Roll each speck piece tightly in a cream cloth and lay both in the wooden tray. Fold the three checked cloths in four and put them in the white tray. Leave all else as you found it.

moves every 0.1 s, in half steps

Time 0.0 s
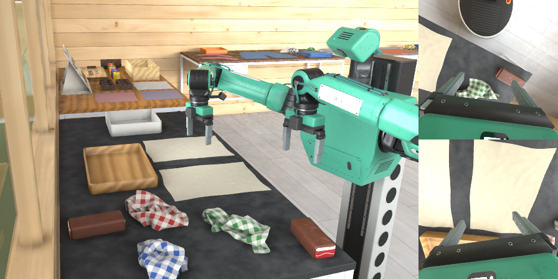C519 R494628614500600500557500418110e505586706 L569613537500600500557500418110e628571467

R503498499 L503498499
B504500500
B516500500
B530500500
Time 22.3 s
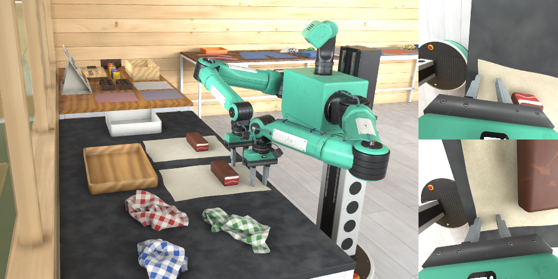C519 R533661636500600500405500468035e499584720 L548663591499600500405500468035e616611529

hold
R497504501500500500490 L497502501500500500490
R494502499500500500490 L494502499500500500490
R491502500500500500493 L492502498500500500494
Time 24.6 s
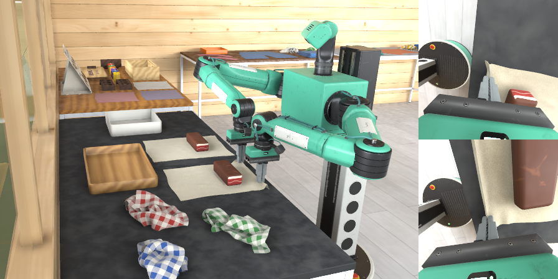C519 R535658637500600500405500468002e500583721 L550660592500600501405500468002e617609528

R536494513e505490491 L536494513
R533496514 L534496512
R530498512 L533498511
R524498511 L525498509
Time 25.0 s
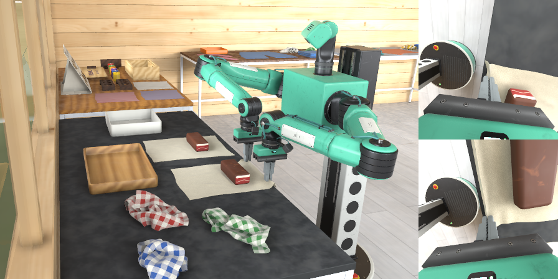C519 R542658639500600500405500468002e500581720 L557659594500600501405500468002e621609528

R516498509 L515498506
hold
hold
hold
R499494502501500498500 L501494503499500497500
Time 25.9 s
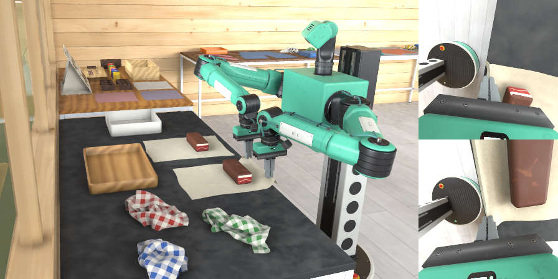C519 R542654639507600502406507468002e500581721 L557655594507600503406507468002e619607528

R477466496509500475500 L478464495507500474500
R473468494511500472500 L474466493509500471500
R471472491510500469500 L471470491510500469500
R466480490510500469500 L468478491510500469500e446492515
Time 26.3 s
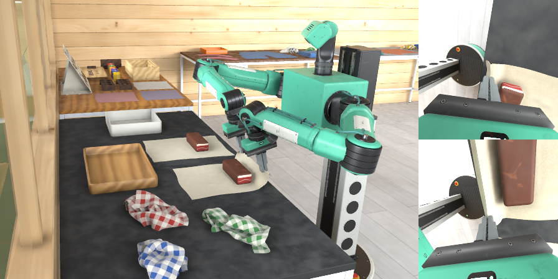C519 R536647637527596509409528469002e498586722 L551649592527596510409528469002e609606530

R465486492510500469500 L466484490510502469500e445484517
R465490492512500470500e499522493 L466488490509502471500e444476519
R468496491512500470500e502538476 L466494490509500471500e444476522
R469502490512500470500 L468502491508500470500
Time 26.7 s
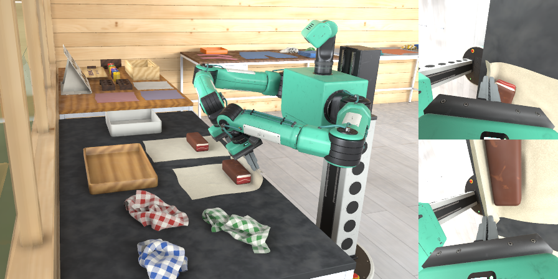C519 R528645635547587516418550472002e498592719 L544647590547587517418550472002e598602534

R473510492510500469500 L471508491509500468500
R476512494508500473500 L476512494508500473500
R483514497508500477500 L482514495508500477500
R491512500507500483500 L492510498505500482500
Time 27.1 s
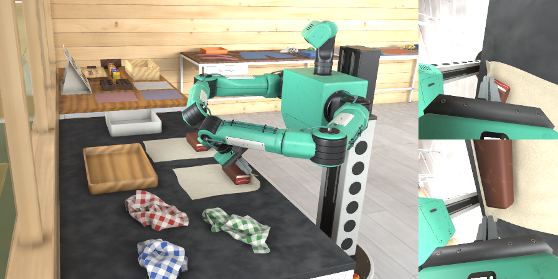C519 R523648633564574521430567476002e499601714 L538649588563574522430567476002e589604538

R497508501503500490500e504516489 L496506500503500490500e475444516
R499502502e501512489 L499500502500500496500
R501498503501500498500e501508494
Re501504494
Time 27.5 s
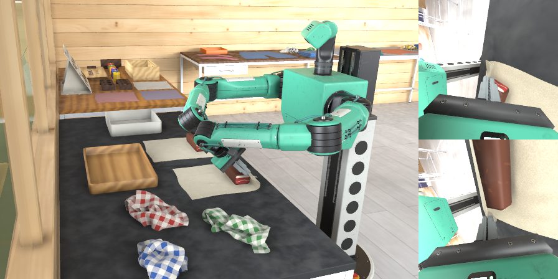C519 R522649633567571522433571477002e499604713 L538650588567571523433571477002e586597540

L500500500
hold
hold
R501498503499500502510 L501498503500500500510
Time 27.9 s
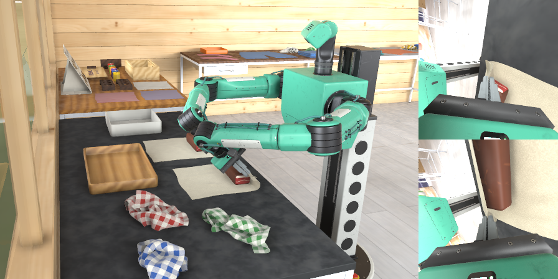C519 R522649633567570523433571478002e500603712 L537651588567571523433571477002e586597540

R501498503500500500505 L501498503500500500505
R501500503500500500510 L502498501500500500513e493490505
L501500503e492482507
R499500502500500500511 L499500502500500500507e492482507
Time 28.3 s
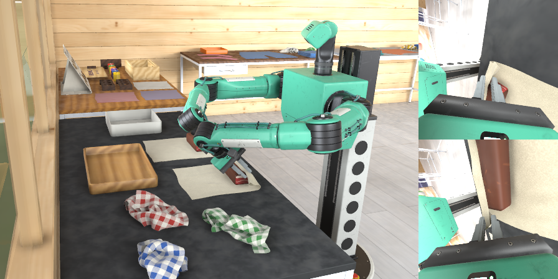C519 R522649633567571523433571478015e499604712 L537651588567571523433571477015e586595541

R495502502499500502500 L495502502499500502500e492486507
R489504499498500503500 L489502499498500503500e485488510
R480504496496500507500 L480502496498500508500e485492510
R471502491495500513500 L470502492495500513500
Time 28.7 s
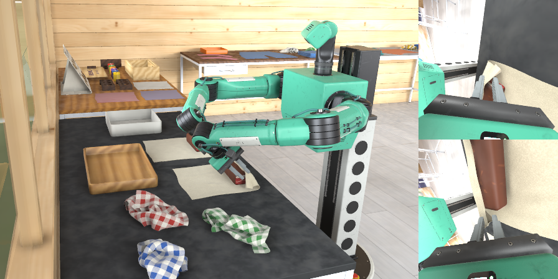C519 R520650632565572522431569477019e500603712 L535652587565572522431569477019e584592542

R465500489495498518500 L465498489493500517500
R465492489494500519505 L466492488494500519506
R472474496491500525500 L475476491493500526500
R480458503489500528509 L485458494490500531506
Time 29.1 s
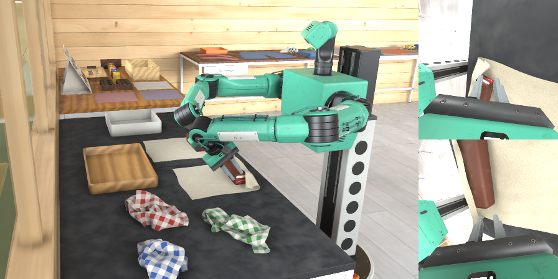C519 R512649629555582519422558474024e500598711 L528650584554582519423558474025e585590542

R490450506490498531500 L494448494490500531500
R495454504489498528508 L500450491489500528500e535468487
R501468498487492523500 L508464486491500525500e538476485
R511482497486482517507 L516478484494500519500e542486482
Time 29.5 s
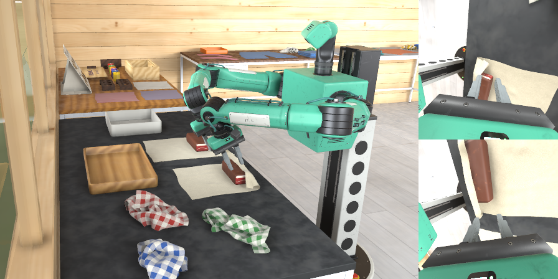C519 R511640630537592512414539468040e500588716 L527641582536592512413538470031e593584538

R520490493486474513500 L526486482496500516500
R525492491485470510506 L530488483495500513503
R530494491484466507500 L533488486497500510500
R530494491485464506506 L535490487496500507500
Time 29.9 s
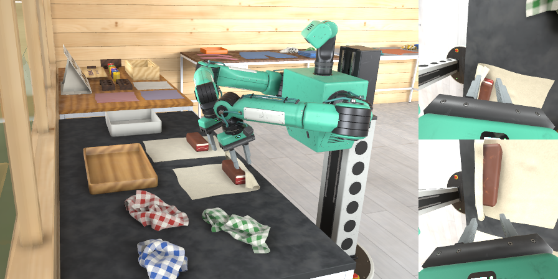C519 R516639628527596509420527447053e500586716 L533639578527596510409529469034e603583534

R530496491488464505500 L534492489496500507500
R531496490489464503505 L534494489498500508500
R531496490489464503500 L532494488498500508500
R531496490489464503504e506496485 L533496491498500508500
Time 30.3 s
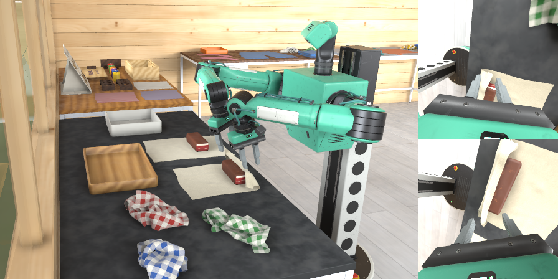C519 R522638625522597508436520426064e501586714 L540638575521597508408523469034e612584531

R530496491490464506500 L531496494496500507500
R528498491490464506505 L531496494496500507500
R528498491490464506500 L530496496496500507500
R529500489490464506504 L529498498498500508500
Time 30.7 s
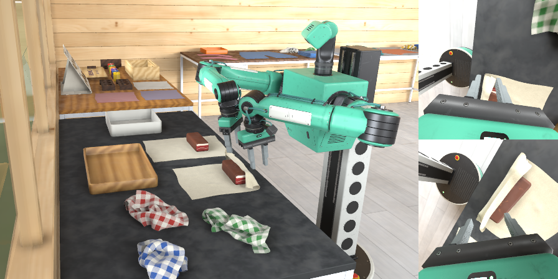C519 R528638623516599506457512410073e502585711 L546637573516599505407517468034e621586529

R529502489492464507500 L526498498498500508500
R526506490493464508504 L526498498498500508500e532504495
R526508490493464508500 L526498498498500508500e534502496
R526508490494462506504 L525498500497500510500
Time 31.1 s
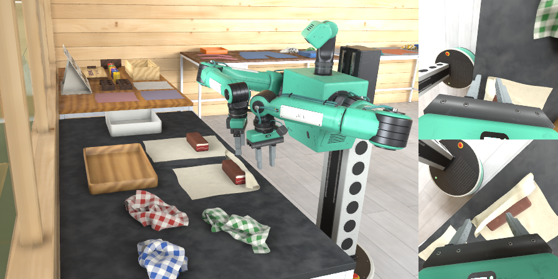C519 R533639620509599504482505402081e503585708 L551637572510599504406511468034e628587528

R527510488494462506500 L527500501496500507500
R527512488494464506500 L526498503496500507500
R527514488494464506500 L524498502498500508500
R525514489494464506504 L523498504498500508500
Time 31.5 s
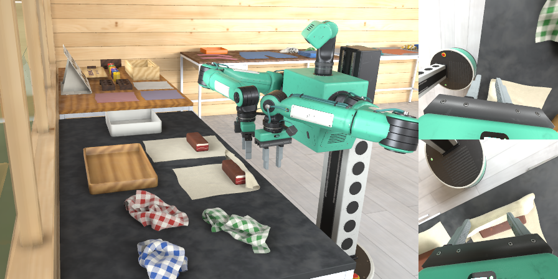C519 R539642617504600502509501400085e505587704 L556637572504600502405504468034e635589527

R524514490496466507500 L522498505497500505500
R521514491497470505500 L518498505497500505500
R515510494498478503500 L513498505
R511504497499486502500 L509498505
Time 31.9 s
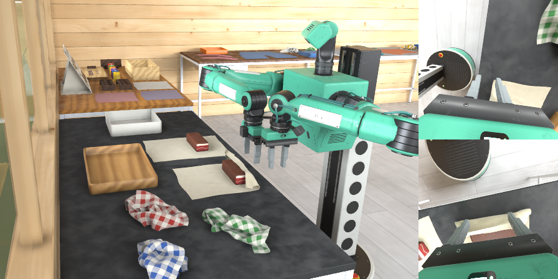C519 R543645614501600500530500405089e506588700 L560637573500600500405500468034e640591527

L505498503500500500500
hold
hold
R501500503
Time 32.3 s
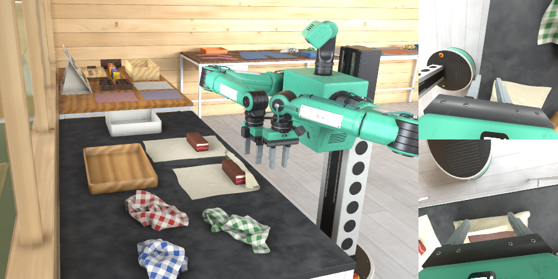C519 R543645614500600500532500405089e506588700 L560637573500600500405500468034e641591527

R499502502
R497506501
R493510501
R488514498
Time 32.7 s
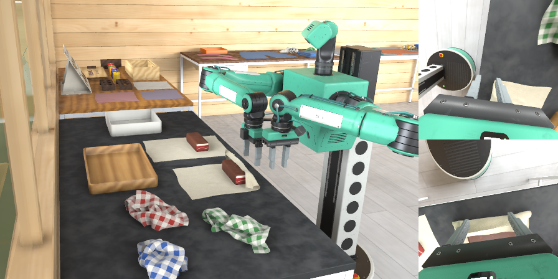C519 R542647614500600500532500405089e506589700 L560637573500600500405500468034e641591527

R481514496
R480510496
R476506494
R474502493
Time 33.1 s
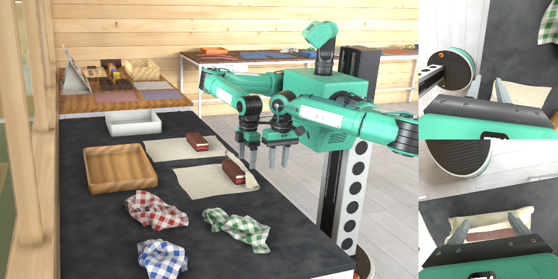C519 R537650612500600500532500405089e506591700 L560637573500600500405500468034e641591527

R474502493
R473502494
R473500494
R474498493
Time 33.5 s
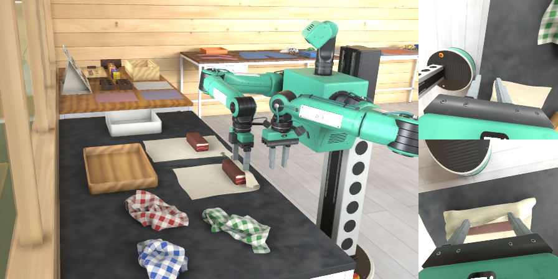C519 R531650610500600500532500405089e505592700 L560637573500600500405500468034e641591527

R474498493
R474500493
R476498494
R480498496
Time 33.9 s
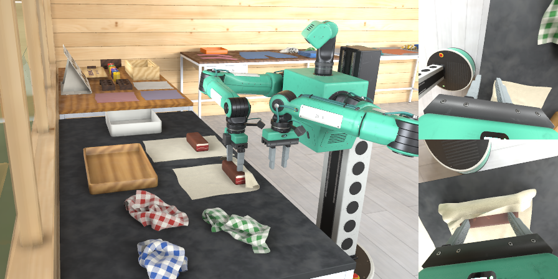C519 R526650608501600500532500405089e506592699 L560638573500600500405500468034e641591527

R486498497
R491498500
R496498500
hold
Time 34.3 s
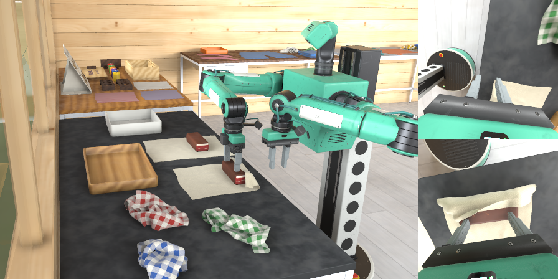C519 R524650608500600500532500405089e506593699 L560637573500600500405500468034e641591527

hold
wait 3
R503484504
R506470506
R518464508
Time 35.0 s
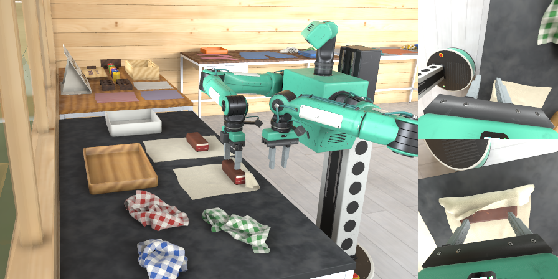C519 R524648608500600500532500405089e506591699 L560638573500600500405500468034e641591527

R534468512
R559478521
R577492529
R576514528
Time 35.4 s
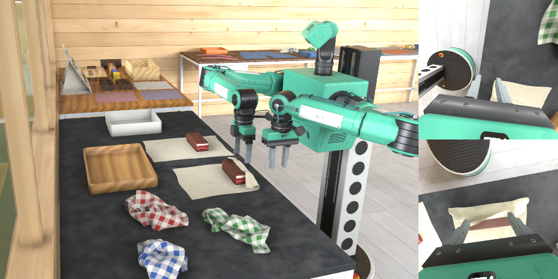C519 R536643612500600500532500405089e506588700 L560637573500600500405500468034e641591527

R557532520
R532544513
R512546507
R503534504
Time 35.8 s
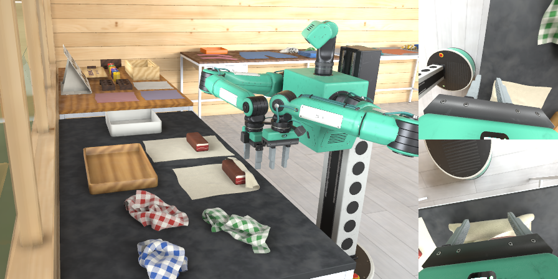C519 R543651614500600500532500405089e506592699 L560638573500600500405500468034e641591527

R499520502
R496508500
R492504498
R486502497
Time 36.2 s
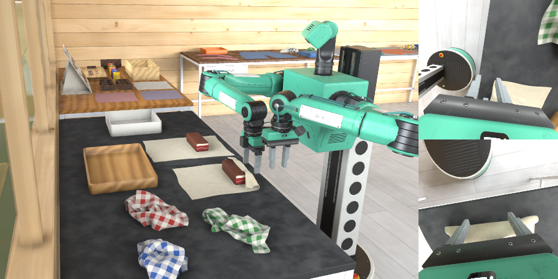C519 R542655614500600500532500405089e506594699 L560637573500600500405500468034e641591527

R480500496
R480494496
R483488497
R486482497
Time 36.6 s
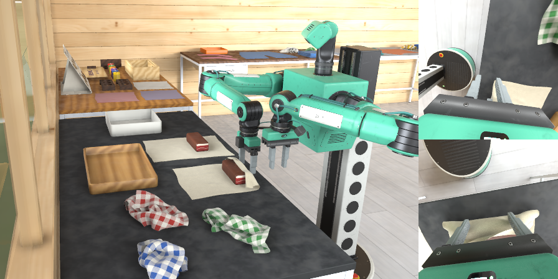C519 R538654613500600500532500405089e505594700 L560638573500600500405500468034e641591527

R486478497
R484476496
R483478497
R481482496
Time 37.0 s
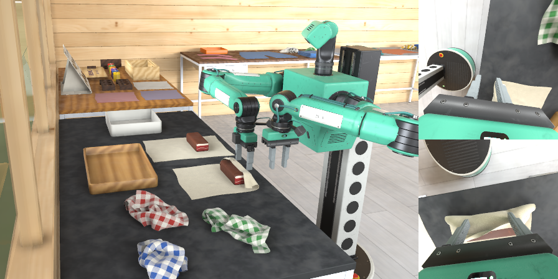C519 R535650611500600500532500405089e505592700 L560637573500600500405500468034e641591527

R481484496
R481486494
R481488494
R481490494
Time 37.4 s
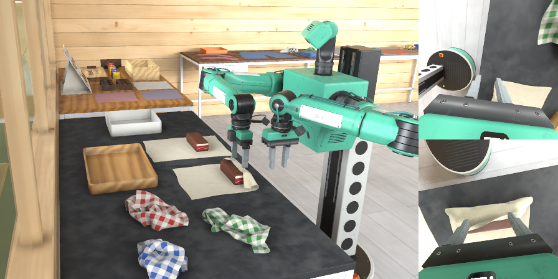C519 R531647610500600500532500405089e506591700 L560637573500600500405500468034e641591527

R478490495
R478490495
R478492495
R478496495
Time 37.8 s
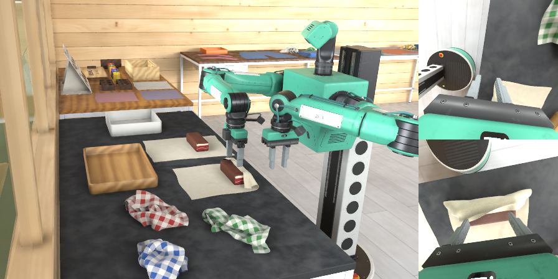C519 R526646608501600500532500405089e506591699 L560637573500600500405500468034e641591527

R476498494
R476498494
R478498495
R483500497
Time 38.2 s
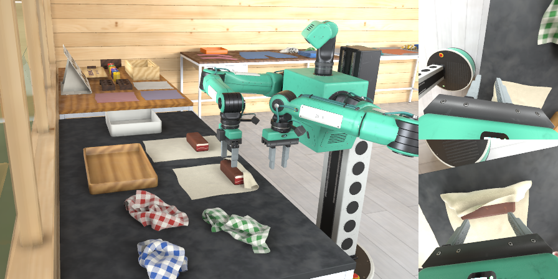C519 R521646607501600500532500405089e506591699 L560638573500600500405500468034e641591527

R489500499
hold
hold
R501498503
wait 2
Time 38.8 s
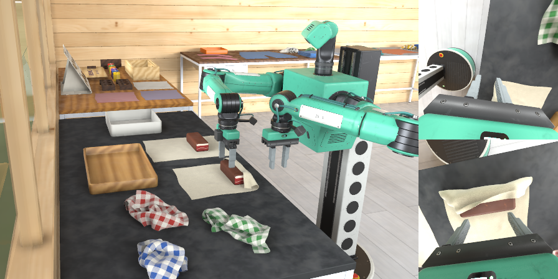C519 R519646606500600500532500405089e506591698 L560637573500600500405500468034e641591527

R497498505499504502500 L494498503
R492496510499510502495 L485498503
R485496515500520500500e496492511 L471498502
R479494518500528500494 L461498501
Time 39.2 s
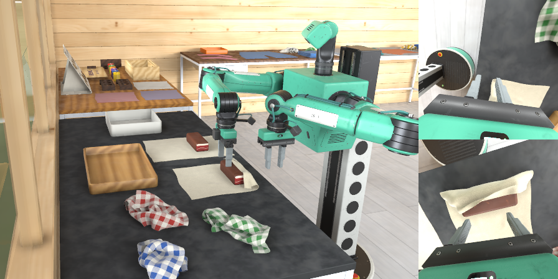C519 R517646608500600500522500403078e506590700 L556638573500600500405500468034e637590527

R472494521500534500500 L452500501
R469494522500538500495 L446502502500500500497
R468496521500540500500 L443504503499500502497e449484506
R467496518500540500494 L442504502e448484508
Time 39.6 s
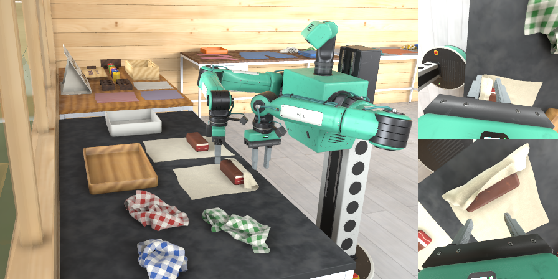C519 R510645612500600500495500400067e504589704 L544639573500600500405500468031e627587528

R467496518500540500500 L443504500e447488509
R465496517500540500495 L443506500e446490511
R466496516500538500500 L442508502500500500500
R465496513500538500494 L442510502
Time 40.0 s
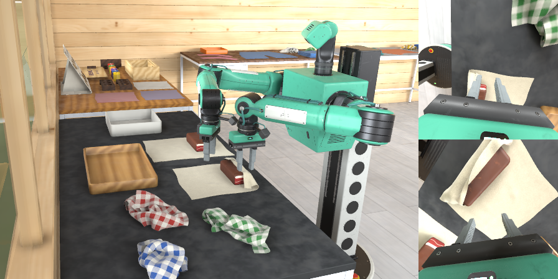C519 R503644614500600500467500405056e503589707 L532641572501600500405501468031e616585530

R465498513499538502500 L442510502
R464498512499540502495 L442510502
R464498512500540500500 L442512502
R465498510500538500494 L442512502
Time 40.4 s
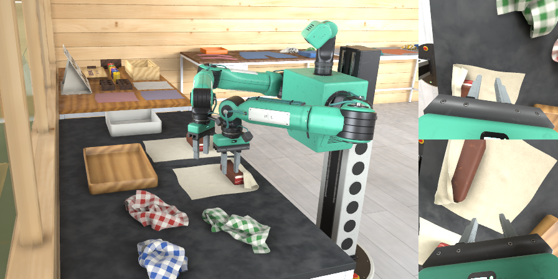C519 R495644616500600500442500419045e502588709 L520644572501600500405501468031e605585533

R464502507500538500500 L442514502
R463506505499540502495 L441516504e447502521
R463512505499540502500 L439520503e445500524
R461518504500538500495 L440522501
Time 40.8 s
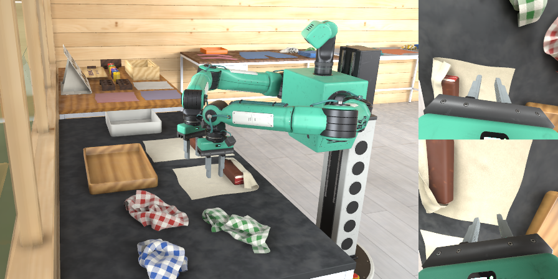C519 R487646617500600500421500438035e502589709 L507648572501600500405501468031e595585537

R460526503500538500500 L440528501
R461530501500538500495 L439530503
R463536500499536502500 L443536503
R468538500499532502500 L451536502
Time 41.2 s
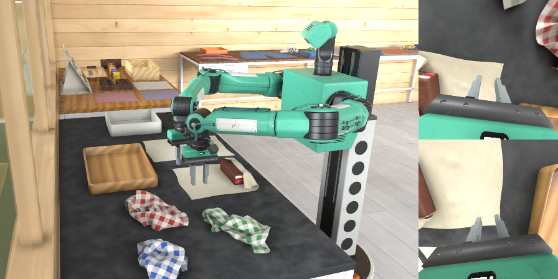C519 R479654617500600500408500461030e502593707 L495655572501600500405501468031e584589543

R478536502499522502500 L470536501
R492530502 L487530502
R501526503500502500500 L499524502e491512504
R503520502 L501520503e493504505
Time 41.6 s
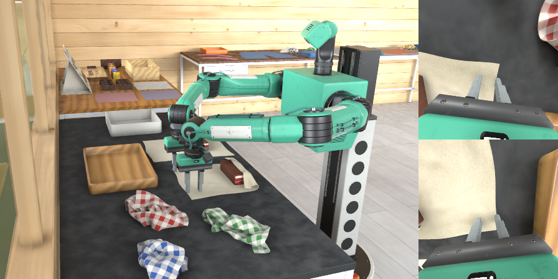C519 R477660617500600500405500468030e502597706 L492662572500600500405500468031e580592545

R501512503 L501512503e494508503
R501508503 L501506503e494508503
hold
hold
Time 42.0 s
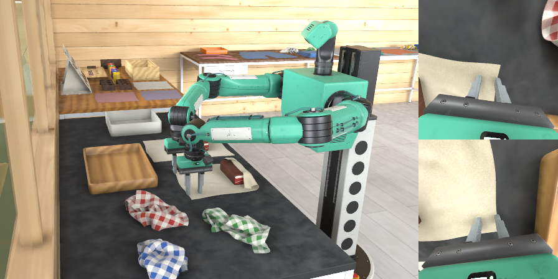C519 R476661617500600500405500468030e502598706 L492663572500600500405500468031e580593545

L499500502500500500497
L499498502500500500496
hold
L501498503500500500503
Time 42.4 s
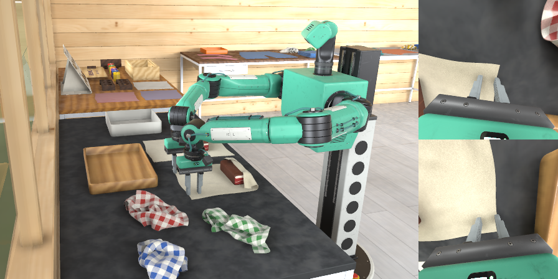C519 R476661617500600500405500468030e502598706 L491663572500600500405500468028e579593545

hold
hold
R503504504500500500492 L503500502500500500493
R505504503 L505500503
R509502505500500500490 L507502504500500500490
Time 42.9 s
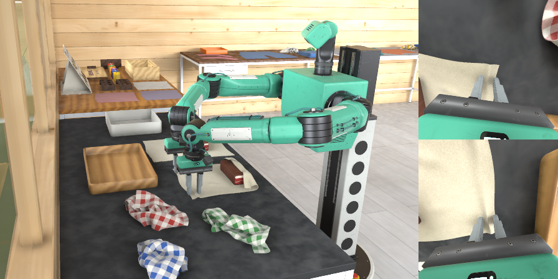C519 R477661617500600500405500468022e502598706 L492663572500600500405500468023e580593545

R510502506 L509502505
R510502506501500498492 L511502504500500500493
R510502506 L511502504500500500493
R510502506500500500495 L511502504500500500495
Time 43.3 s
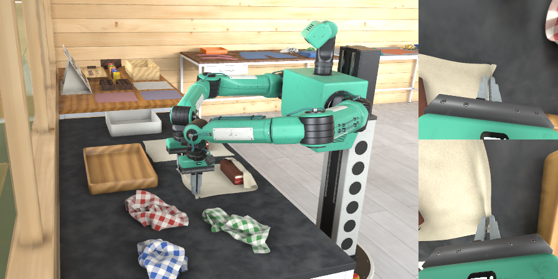C519 R478661617500600500405500468007e502598707 L493663573500600500405500468005e581593544

R510502508 L510502503
R508502507 L508502502
L505502503
hold
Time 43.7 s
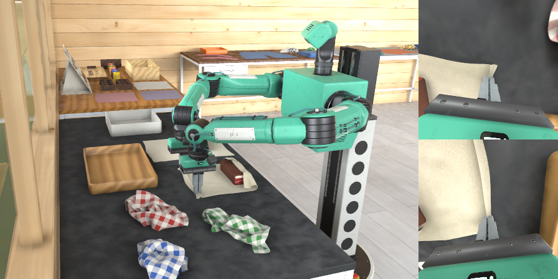C519 R479661618500600500405500468002e501597708 L494663573500600500405500468002e582593543

hold
R503496502 L503494502
R505488503 L503486502
R507470504 L505468503
R508450507 L509450505
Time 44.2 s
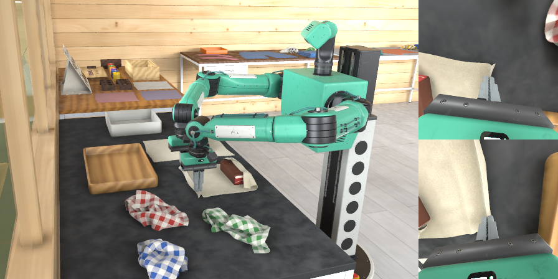C519 R480658618500600500405500468002e501596709 L495659573500600500405500468002e583592543

R514434508 L517432507e510470499
R522428510 L525424509e515464497
R535422515 L536422513e522466494
R547422519 L548424517e531468490
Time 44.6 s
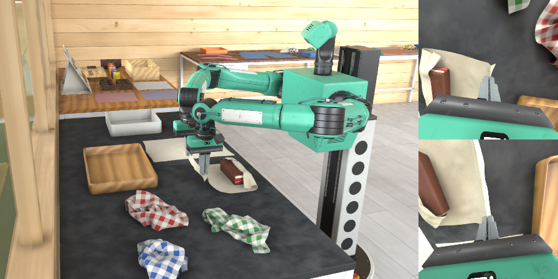C519 R486643620500600500405499468002e501588712 L501644575499600500405500468002e587585542

R559428521 L559428521
R566438525 L567436524
R571450528500500500500e502462526 L573450525
R576460528499500502500 L577462527499500502500
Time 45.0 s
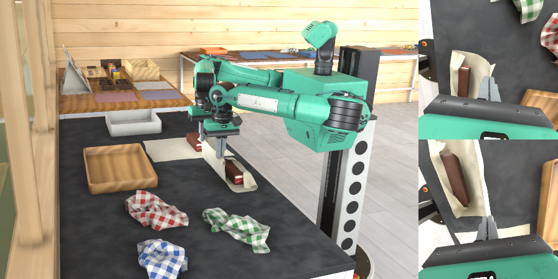C519 R500631624499600499405499468002e501579717 L514632580499600500405499468002e597579538

R578472528499500506500 L580474529496500507500
R582482530496500511500 L582482530496500511500e563496478
R584496531494500515500 L585496529495500513500e565502479
R583506532494500515500 L585510529494500515500e565512479
